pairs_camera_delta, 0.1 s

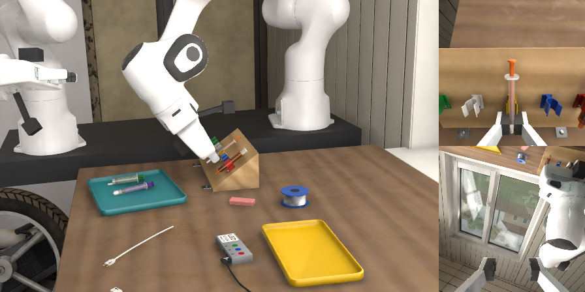R -286 -130 1093, 100 -2 -4, 4 -2 100, 40. L -14 20 1305, 59 74 31, 16 27 -95, 5. Camera 1162, -3 -96 -27

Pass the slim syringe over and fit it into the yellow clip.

R: position x=+0 y=+0 z=+0 | L: position x=+3 y=+3 z=+2 rotation rx=+0.1 ry=+0.0 rz=+0.0 grip=-5
